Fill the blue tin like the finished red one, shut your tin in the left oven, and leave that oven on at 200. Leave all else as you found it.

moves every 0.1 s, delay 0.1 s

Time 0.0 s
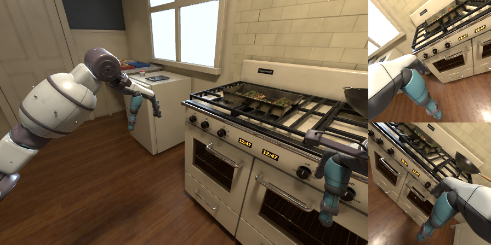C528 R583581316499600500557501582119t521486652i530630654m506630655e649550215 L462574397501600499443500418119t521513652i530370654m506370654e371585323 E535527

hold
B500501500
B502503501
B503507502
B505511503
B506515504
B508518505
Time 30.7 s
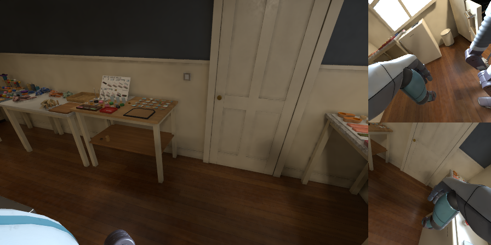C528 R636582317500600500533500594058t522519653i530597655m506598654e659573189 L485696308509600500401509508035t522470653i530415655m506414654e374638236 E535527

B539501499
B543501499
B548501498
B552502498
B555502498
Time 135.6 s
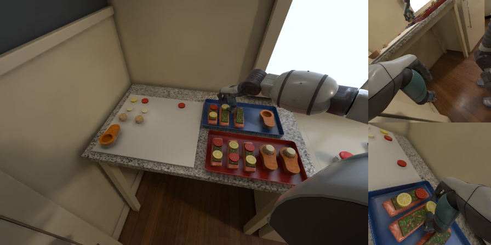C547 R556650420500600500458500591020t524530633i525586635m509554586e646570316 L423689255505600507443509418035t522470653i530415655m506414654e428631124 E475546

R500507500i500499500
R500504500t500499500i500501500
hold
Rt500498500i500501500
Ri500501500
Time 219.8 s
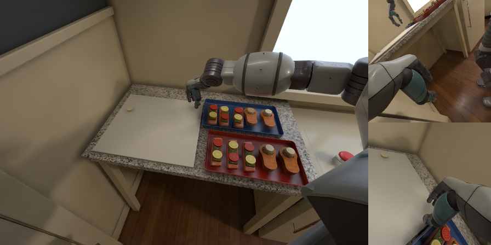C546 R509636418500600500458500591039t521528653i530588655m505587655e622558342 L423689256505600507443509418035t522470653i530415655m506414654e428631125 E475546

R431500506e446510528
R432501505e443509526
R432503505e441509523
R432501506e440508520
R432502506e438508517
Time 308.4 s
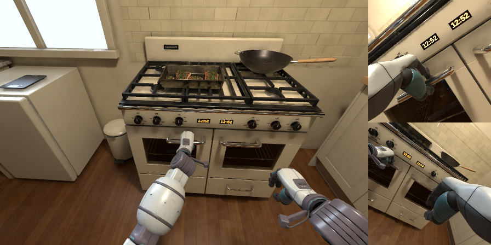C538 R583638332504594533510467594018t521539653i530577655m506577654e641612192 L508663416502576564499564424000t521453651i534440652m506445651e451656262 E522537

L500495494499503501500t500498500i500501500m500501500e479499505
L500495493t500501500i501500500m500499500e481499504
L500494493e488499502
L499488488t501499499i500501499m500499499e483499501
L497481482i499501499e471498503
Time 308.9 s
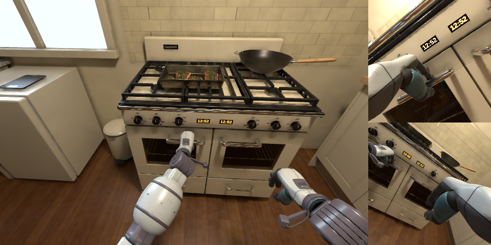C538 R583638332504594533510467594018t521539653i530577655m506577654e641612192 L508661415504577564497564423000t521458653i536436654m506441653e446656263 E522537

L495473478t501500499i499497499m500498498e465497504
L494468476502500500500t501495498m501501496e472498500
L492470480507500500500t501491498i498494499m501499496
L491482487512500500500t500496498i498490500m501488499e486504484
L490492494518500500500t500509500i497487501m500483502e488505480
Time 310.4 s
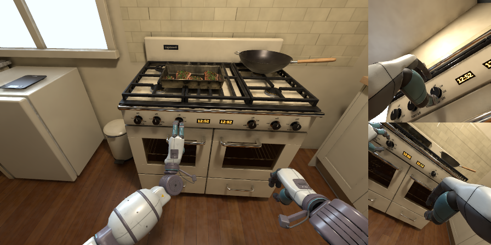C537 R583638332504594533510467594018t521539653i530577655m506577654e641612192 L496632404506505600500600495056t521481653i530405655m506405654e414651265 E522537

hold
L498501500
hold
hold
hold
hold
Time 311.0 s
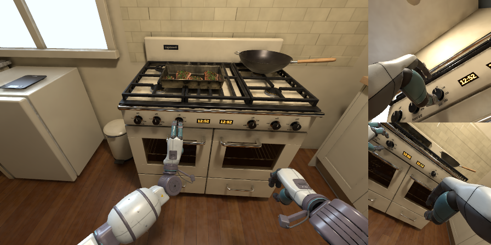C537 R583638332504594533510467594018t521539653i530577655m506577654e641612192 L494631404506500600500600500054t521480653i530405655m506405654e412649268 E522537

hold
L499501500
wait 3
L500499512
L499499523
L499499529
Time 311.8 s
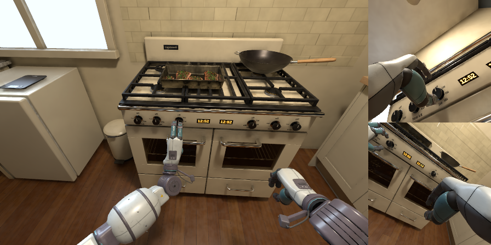C537 R583638332504594533510467594018t521539653i530577655m506577654e641612192 L494632405506500600500600500054t521480653i530405655m506405654e412649269 E522537

L500500526
L500499522
L500499519
L501500517
L501500516
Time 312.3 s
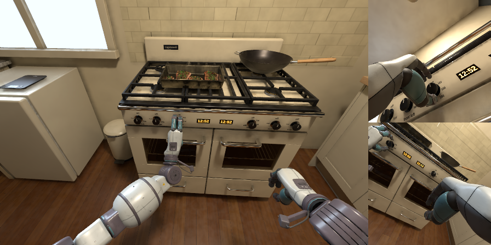C537 R583638332504594533510467594018t521539653i530577655m506577654e641612192 L494631418506500600500600500054t521480653i530405655m506405654e416646278 E522537

L501500510
L500500504
hold
Lt500499500i500502500m500502500
Lt500495500i500505500m500505500
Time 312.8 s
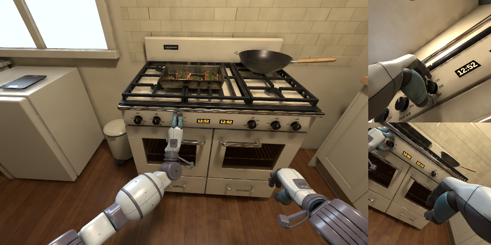C537 R583638332504594533510467594018t521539653i530577655m506577654e641612192 L494631422506500600500600500054t521480653i530405655m506405654e417645282 E522537

Lm500505500
Lt500496500i500505500m500505500
Lt500496500i500505500m500505500
Li500505500m500505500
Lt500496500i500505500m500505500
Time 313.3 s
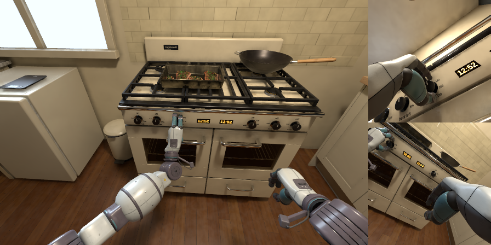C537 R583638332504594533510467594018t521539653i530577655m506577654e641612192 L494631422506500600500600500042t522474653i530412655m506412654e417645281 E522537

Lt500501500i500505500m500505500
Li500505500m500505500
Li500505500m500505500
Li500505500m500505500
Li500505500m500505500
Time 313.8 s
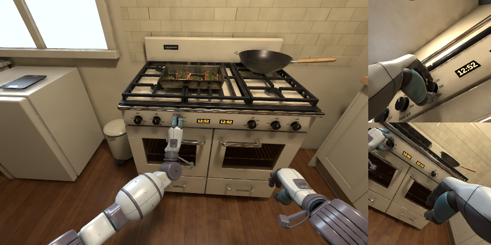C537 R583638332504594533510467594018t521539653i530577655m506577654e641612192 L494631422506500600500600500034t521474653i530420655m506420654e417645281 E522537

Li500501500m500505500
Lm500505500
Lt500491499i500505499m500502499
Lt501478496i499514496m500506497
Lt502474494i499517495m501508496
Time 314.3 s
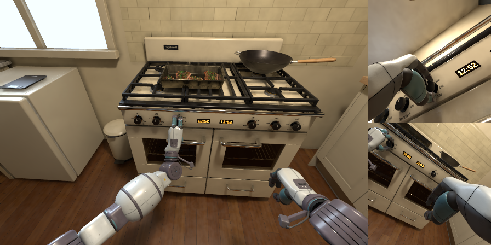C537 R583638332504594533510467594018t521539653i530577655m506577654e641612192 L494631422506500600500600500029t521473653i530423655m506424655e417645281 E522537

Li499516494
Lt502475494i500517495m501511496
Li500517494
Lt502474493i499518494m501511495
Lt502470492i499519493m501512495
Lt503467490i499521492m501513494
Lt503465489i499522491m501514494
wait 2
Le494496505
Le486490512
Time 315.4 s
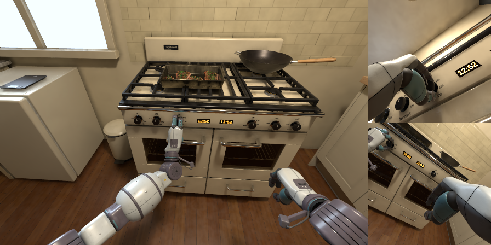C537 R583638332504594533510467594018t521539653i530577655m506577654e641612192 L494631422505499600500600500026t522471653i531425655m506424655e418645282 E522537

Le480484519
Le479482521
Le481481522
Le482480521
L501500499499500502500e483480520
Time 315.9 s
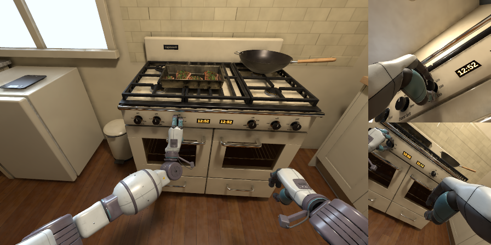C537 R583638332504594533510467594018t521539653i530577655m506577654e641612192 L494631422505499600500600501026t522471653i531425655m506424655e410638290 E522537

L501500499499500509500e482483514
L501501499500500517500
L502501499501501527500
L502502500501501535500
L502503500501501541500
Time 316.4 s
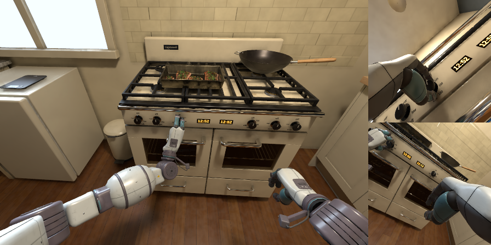C537 R583638332504594533510467594018t521539653i530577655m506577654e641612192 L494631422504499600474597502026t523471653i531425655m506424655e401630297 E522537

L502504500501500544500
L501505500501500546500
L501505500500500545500
L500506500500500542500e472473505
L500506501500500538500e476467512
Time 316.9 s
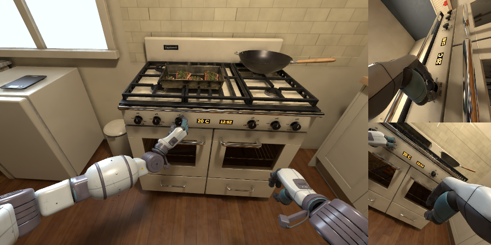C537 R583638332504594533510466594018t521539653i530577655m506577654e641612192 L495632422505498600416554505026t523471653i531425655m506424655e384617299 E522537

L499506501500499535500e479461518
L498506501499499533500e484465517
L498506501499499531500e488467517
L498506501499499529500e492463521
L497507501500498529500e495457525
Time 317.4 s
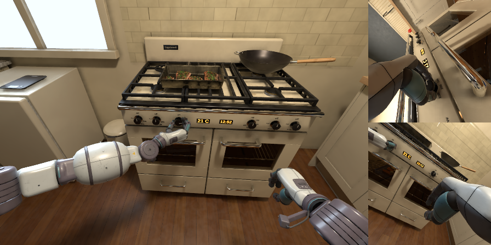C537 R583638332504594533510467594018t521539653i530577655m506577654e641612193 L495632422506498600400500507026t522471653i531425655m506424655e375601306 E522537

L497507501500497529500e499458525
L496507501500497529500e502463523
L496506502499497529500e505467521
L495506501500497530500
L495506501500497532500
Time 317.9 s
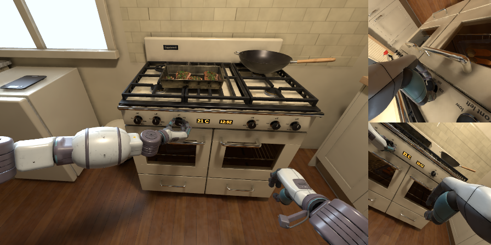C537 R583638332504594533510467594018t521539653i530577655m506577654e640612193 L494633422507498600409458506026t522471653i531425654m506423655e374583317 E522537

L494506501501497535500
L494506501501496537500
L493505501502496540500
L493505501502496543500
L492504501502496544500
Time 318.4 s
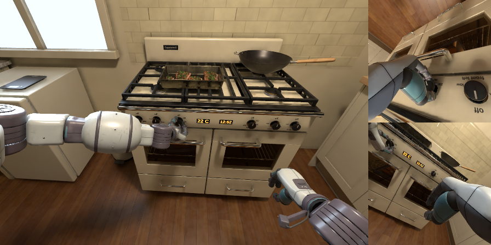C537 R583638332504594533510467594018t521539653i530577655m506577654e640612192 L494633422509499600455411503026t521471653i531426654m506423656e382566329 E522537

L492503501503496542500
L493502501503496538500
L493502501503496533500
L494501501503496525500
L494501501503497518500
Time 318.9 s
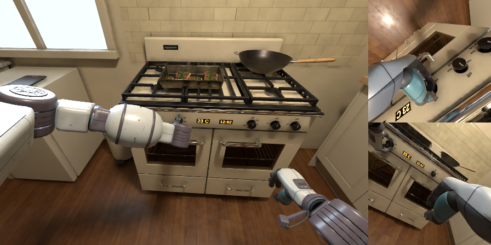C537 R583638332504594533510467594018t521539653i530577655m506577654e640612192 L493633422508501600517401500026t521472653i531427654m506424655e399559339 E522537

L494501500502497510500i499519492m501514493
hold
hold
Lt503471493i499515495m501512495
Lt501489498i499506498m500504498
Lt500501500i500499500m500499500
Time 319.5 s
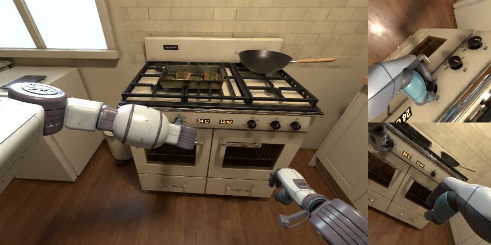C537 R583638332504594533510467594018t521539653i530577655m506577654e640612192 L493633422507501600528404499026t521472653i531427654m506424655e405559341 E522537

hold
L497501500t501499500i500498500m500499500
Lt501499499i500498500m500498500
Lt501500499i500497500m500497500
Lt501502500i500491501m500492500
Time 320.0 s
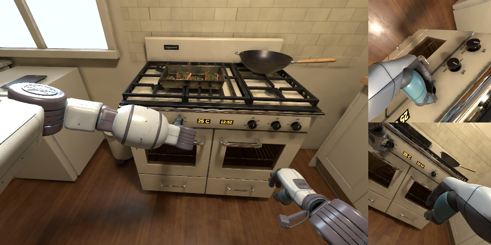C537 R583638332504594533510467594018t521539653i530577655m506577654e641612192 L491634422505500600529404499032t520477653i531426654m506423655e405559341 E522537

Lt501503500i500486501m500488500
Lt501506500i499485500m500487499
Li499489500m500491500
Lt500502500m500495500
L500500499t500498500i500498500m500499500
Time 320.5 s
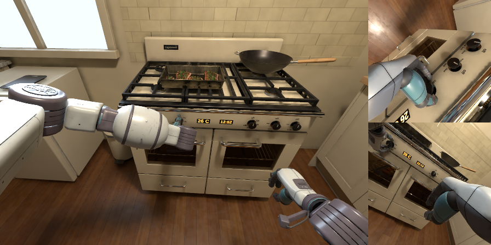C537 R583638332504594533510467594018t521539653i530577655m506577654e641612192 L491634422505500600529404499054t522482653i530408654m506407655e405559341 E522537

L499500491t500501500i500496500m500496500
L498500481i500496500m500496500
L497500474t500501500e494499498
L495500471
L491500466
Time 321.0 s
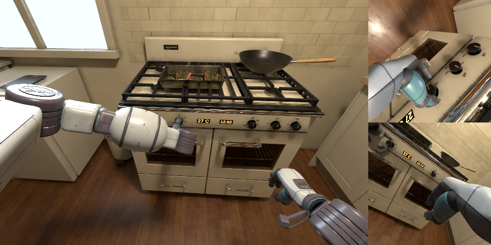C538 R583638332504594533510467594018t521539653i530577655m506577654e641612192 L491634417505500600529404499060t522483653i530403655m506403655e403559341 E522537

L487501460
L484501455
L484500455501500500500e483501492
L487500461
L491499471
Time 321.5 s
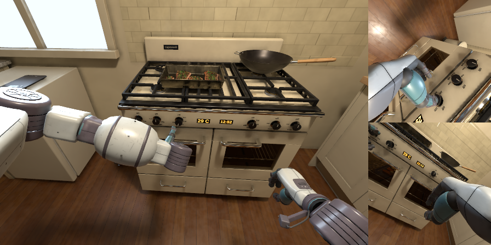C537 R583638332504594533510467594018t521539653i530577655m506577654e641612192 L485634396505500600529404499060t522483653i530402655m506402655e395560337 E522537

L495500483
L498500494
hold
hold
hold
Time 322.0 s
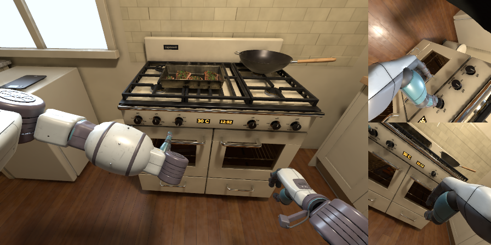C537 R583638332504594533510467594018t521539653i530577655m506577654e641612192 L482633388505500600529404498060t522483653i530402655m506402655e392561335 E522537

hold
hold
hold
L501500499
hold
hold
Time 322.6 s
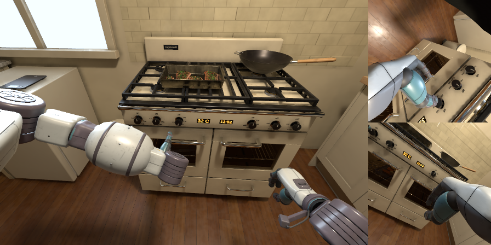C537 R583638332504594533510467594018t521539653i530577655m506577654e641612192 L482633388505500600529404498060t522483653i530402655m506402655e392561335 E522537

hold
hold
hold
hold
hold
hold
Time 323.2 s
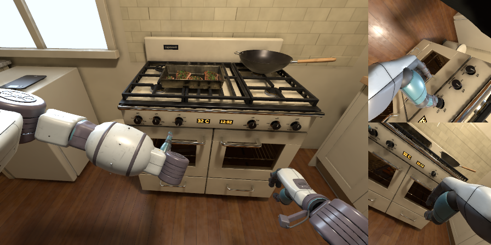C537 R583638332504594533510467594018t521539653i530577655m506577654e641612192 L482633387505500600529404498060t522483653i530402655m506402655e392561335 E522537

hold
hold
hold
hold
hold
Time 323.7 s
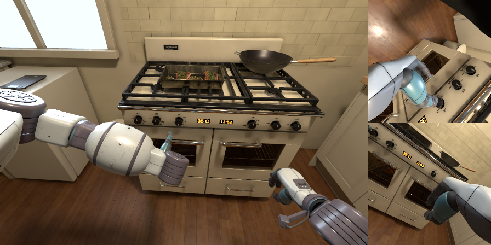C537 R583638332504594533510467594018t521539653i530577655m506577654e641612192 L482633387505500600529404498060t522483653i530402655m506402655e392561335 E522537

hold
hold
hold
hold
hold
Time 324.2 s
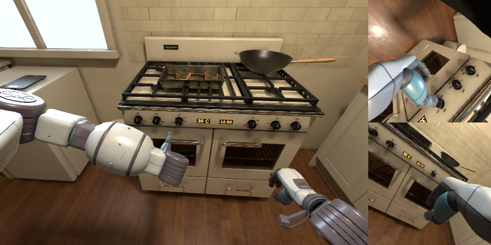C537 R583638332504594533510467594018t521539653i530577655m506577654e641612192 L482633387505500600529404498060t522483653i530402655m506402655e392561335 E522537

done
